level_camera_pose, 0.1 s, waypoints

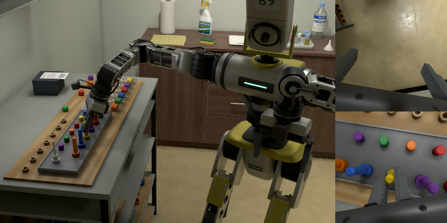R -280 667 1205, -41 90 -11, -27 0 96, 12. L 288 546 835, 0 100 0, 83 0 -56, 110. Base. Camera 1607, 0 45 90, 100 -1 0
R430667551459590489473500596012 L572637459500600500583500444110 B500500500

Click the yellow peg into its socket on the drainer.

R430667551459591489473500596022
